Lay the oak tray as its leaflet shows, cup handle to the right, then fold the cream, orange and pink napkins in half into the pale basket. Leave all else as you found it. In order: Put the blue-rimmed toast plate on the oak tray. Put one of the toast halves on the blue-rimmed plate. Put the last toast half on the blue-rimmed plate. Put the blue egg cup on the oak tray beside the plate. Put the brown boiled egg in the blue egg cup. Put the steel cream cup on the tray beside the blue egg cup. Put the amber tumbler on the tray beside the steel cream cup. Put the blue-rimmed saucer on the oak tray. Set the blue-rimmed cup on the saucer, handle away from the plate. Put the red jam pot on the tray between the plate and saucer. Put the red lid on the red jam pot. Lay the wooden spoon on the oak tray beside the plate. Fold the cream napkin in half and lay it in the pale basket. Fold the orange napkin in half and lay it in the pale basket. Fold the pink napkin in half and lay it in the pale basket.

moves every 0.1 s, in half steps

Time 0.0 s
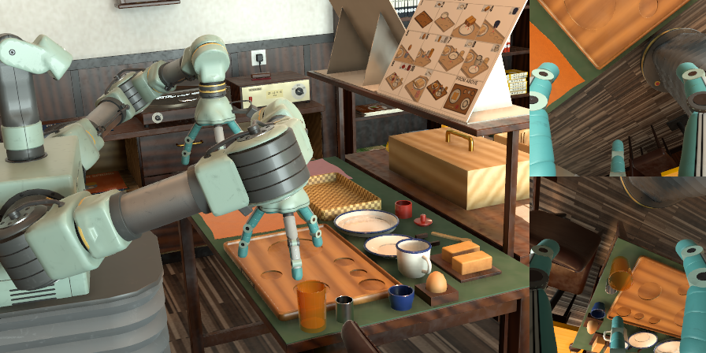C518 R498632549500600500480500598142t500418647i571541647m429541647e492569478 L465614645500600500519500402142t500582647i571459647m429459647e411579683

R497498497 L497496497
R497494497 L497492497
R497482497e501486501 L497482497e504484499
R499464499e501470501 L499466499e504468499
R499446499e500452503 L500446497e504450499
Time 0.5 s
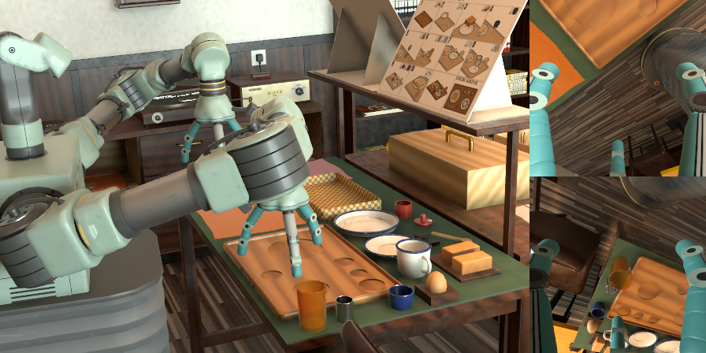C518 R498630548500600500480500598142t500418647i571541647m429541647e492567478 L465612645500600500519500402142t500582647i571459647m429459647e411577683

R499434499e499442501 L497432497e506440497
R497434497e500442503 L497434497e506440497
R499436499e500442503 L497436497e504440499
R499440499e500444503 L500438497e504442499
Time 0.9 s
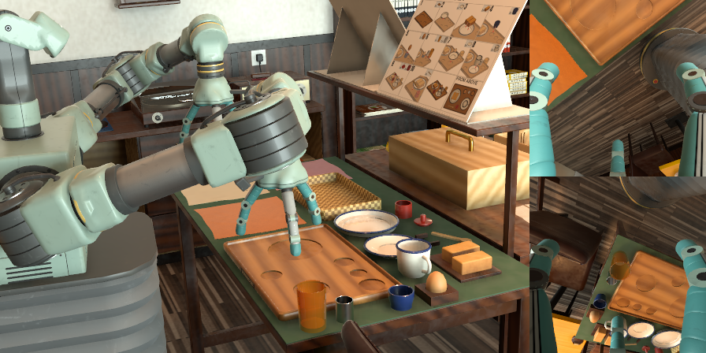C518 R498620549500600500481500598142t500418647i571541647m429541647e491557478 L465602645500600500519500402142t500582647i571459647m429459647e411568682

R500444497e500448503 L500442497e504446499
R499446496e501450501 L499446499e504450499
R497446497e501450501 L497446497e504450499
R497446497e501450501 L497446497e504448499
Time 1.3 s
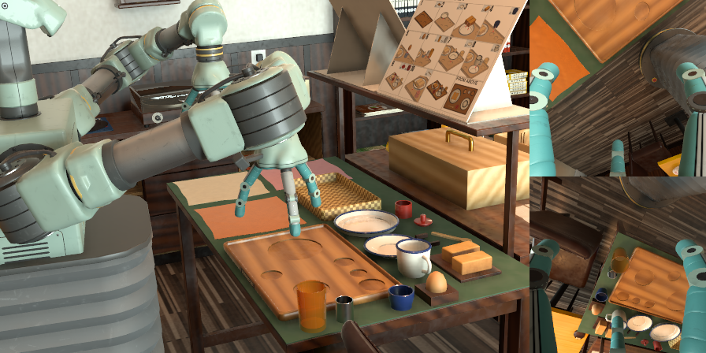C518 R498611548500600500481500598142t500418647i571541647m429541647e491548478 L465593645500600500519500402142t500582647i571459647m429459647e411559682

R497452497e503454503 L497450497e503452500
R497464497e506462503 L497462497e504460501
hold
hold
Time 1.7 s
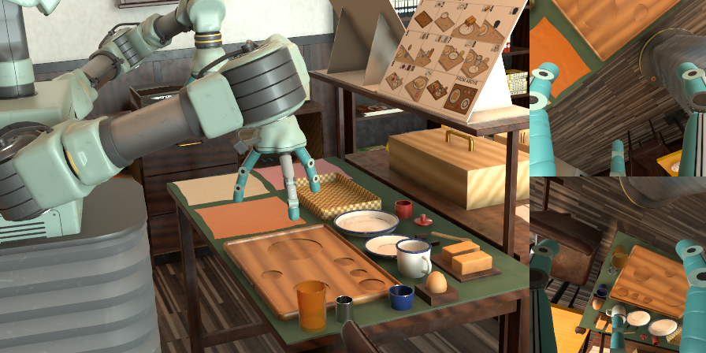C518 R498605549500600500480500598142t500418647i571541647m429541647e492541478 L465586645500600500519500402142t500582647i571459647m429459647e411552683

hold
hold
hold
hold
hold
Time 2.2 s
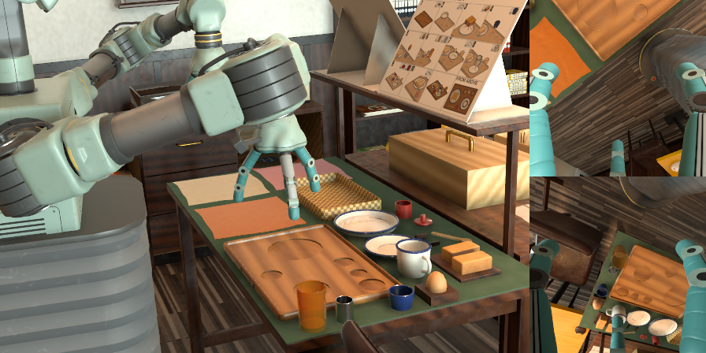C518 R498605549500600500480500598142t500418647i571541647m429541647e492541478 L465586645500600500519500402142t500582647i571459647m429459647e411552683

B503503505
B509509515
B516517528
B523525540
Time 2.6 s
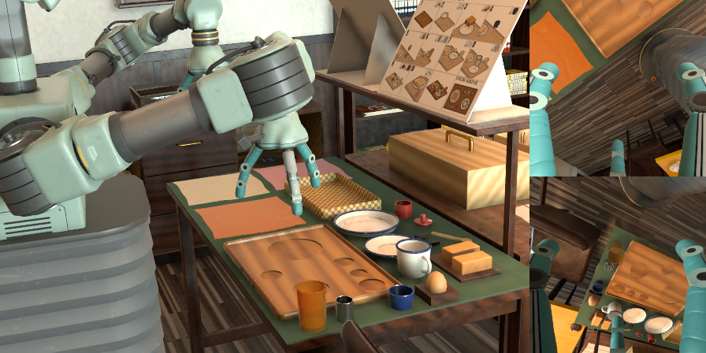C518 R500604555500600501477499597142t500418647i571541647m429541647e497541487 L463586651500600501523501403142t500582647i571459647m429459647e408552688

B530533551
R499498510 B536539561
B540545570
B542549576
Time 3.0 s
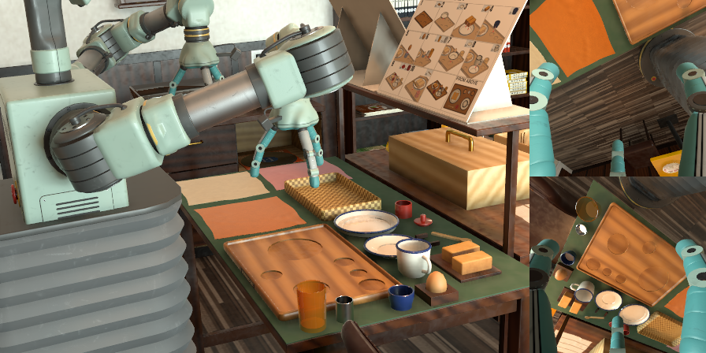C518 R507605594499600500461500592142t500418647i571541647m429541647e515541525 L454587682500600500539500408142t500582647i571459647m429459647e393552707

B544551579
B545552581
B545552581
B543550578
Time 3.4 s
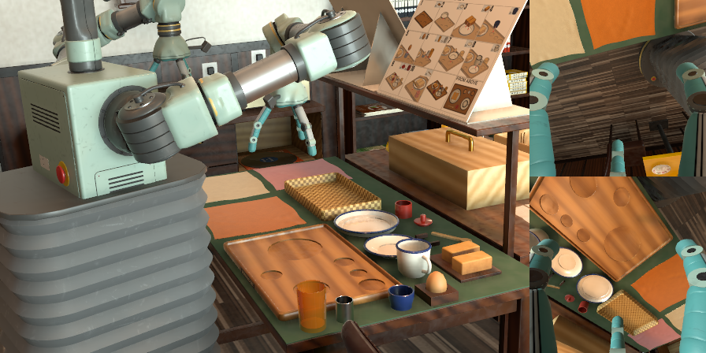C518 R504605646500600500441500580142t500418647i571541647m429541647e528541579 L433586719500600500559500420142t500582647i571459647m429459647e367552730

B541547573
B537542566
B533536557
L501494490 B527529547
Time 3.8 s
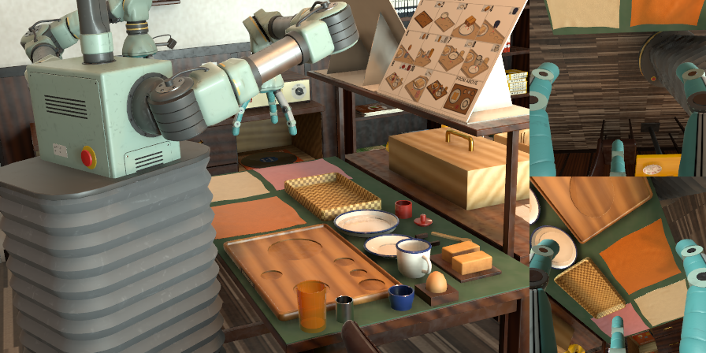C518 R493605688500600499426501568142t500418647i571541647m429541647e529541627 L409587746500600499574499432142t500582647i571459647m429459647e343552744

B520522536
B513514523
hold
hold
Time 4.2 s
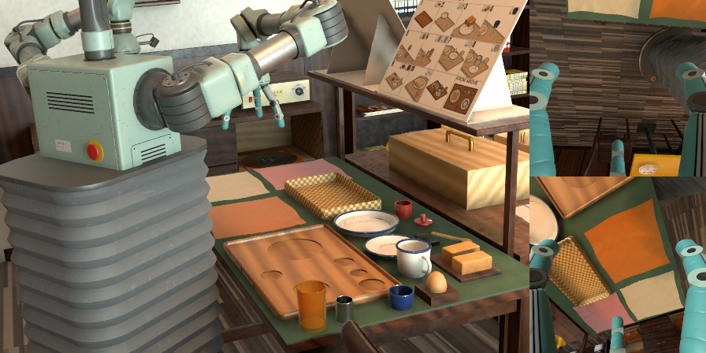C518 R486605703500600499421500562142t500418647i571541647m429541647e528541644 L398587755500600500578499438142t500582647i571459647m429459647e333552748

hold
hold
hold
hold
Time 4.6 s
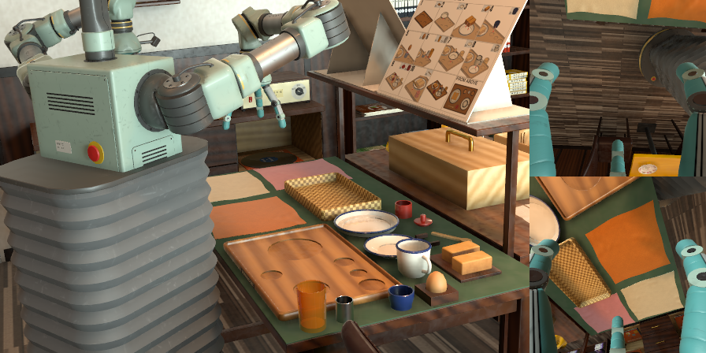C518 R487604701500600500422500562142t500418647i571541647m429541647e527541644 L399586753500600500578500438142t500582647i571459647m429459647e333552747

hold
hold
hold
hold
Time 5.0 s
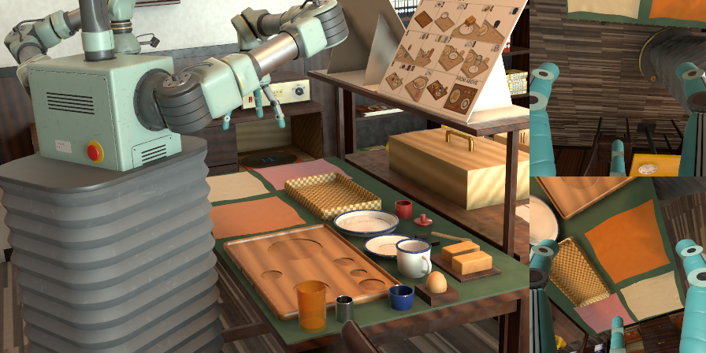C518 R487605702500600500422500562142t500418647i571541647m429541647e527541644 L399586754500600500578500438142t500582647i571459647m429459647e333552748

hold
hold
hold
Rt500498499i502501499m498501499
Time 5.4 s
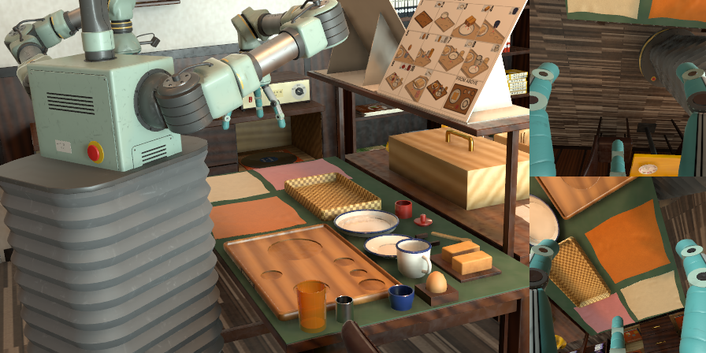C518 R487605702500600500422500562142t500418647i571541647m429541647e527541644 L399586754500600500578500438142t500582647i571459647m429459647e333552747

Rt500491495i508505495m492505495
Rt500482488i517510489m483510489
Rt500477483i521512484m479512484
Rt500481485i518510486m482510486
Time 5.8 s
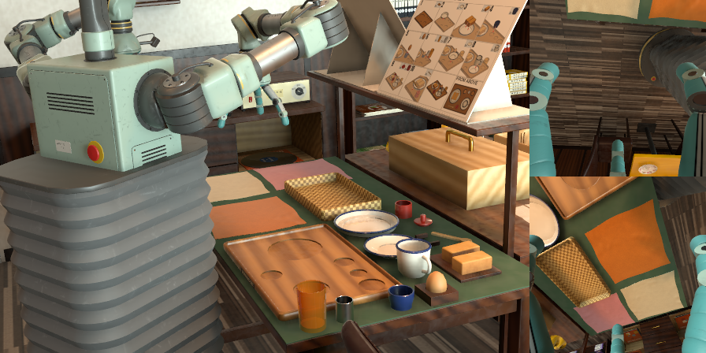C518 R487605702500600500422500562142t500402636i584549638m416549638e527541644 L399586754500600500578500438142t500582647i571459647m429459647e333552747

hold
hold
hold
Ri501501499m499501499
R506500494t500508507i494497504m508496505
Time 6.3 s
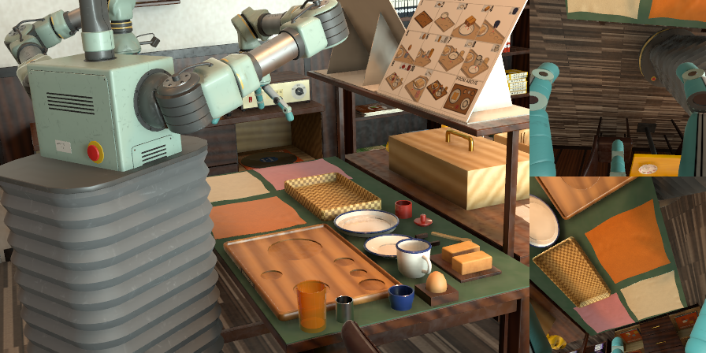C518 R487605702500600500422500562142t500391627i595555629m405555629e527541644 L399586754500600500578500438142t500582647i571459647m429459647e333552747

R514506489500502500500t500502502i497499503m503499503
R527516481500506500500t500511507i485491511m515492511
R541526476500508500500t500504503i496498502m504498502
R555534467500510500500t500505504i498499500m501499500
